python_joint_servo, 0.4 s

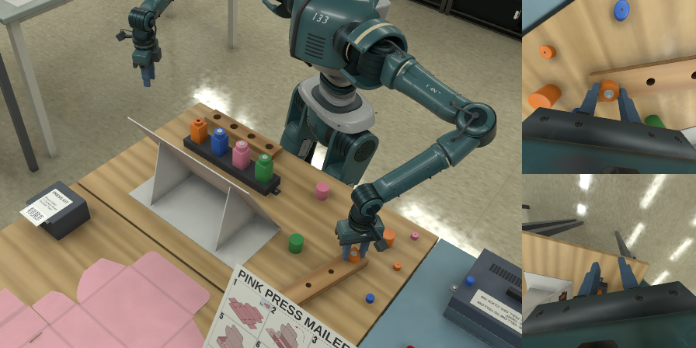R joints 92 53 -102 91 -88 79 77, 498 -299 1012, 0 2 -100, -64 -77 -1, 33. L joints 92 103 -125 110 -103 60 -95, 250 506 895, -1 0 -100, 96 -28 -1, 34. Torso joints 497. Base. Camera 934 1147 2050, -37 -61 -70, -88 48 4
right.servo_j([1.599, 0.929, -1.775, 1.584, -1.541, 1.381, 1.341])
right.gripper.move(0.033)
left.servo_j([1.610, 1.800, -2.182, 1.926, -1.805, 1.050, -1.666])
left.gripper.move(0.034)
torso.move(0.497)
base.move(0.000, 0.000, 0.000)

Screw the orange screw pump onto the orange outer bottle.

left.servo_j([1.625, 1.798, -2.039, 2.115, -1.808, 1.231, -1.285])
left.gripper.move(0.000)
